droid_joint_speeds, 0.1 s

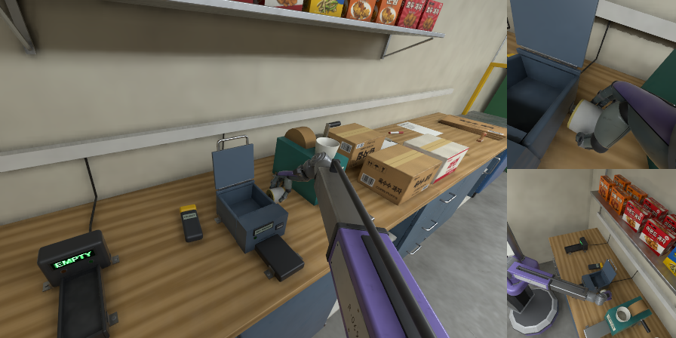R joints -6 86 250 40 -69 -38, 796 214 74, -26 28 -92, 74 67 0, 52, tips 16 13 123, 21 80 123, 4 79 123, -13 78 119, -28 76 107. Torso joints 669. Camera 57 199 632, 84 13 -52, 20 -98 8

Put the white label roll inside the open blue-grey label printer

[-0.09, 0.19, -0.137, -0.38, 0.49, 1.02, 0.60, -0.005, -0.025, 0.010, 0.002, 0.017, 0.001, 0.000, 0.000, 0.000, 0.000, 0.000, 0.000, 0.000, 0.000, 0.000, 0.000]
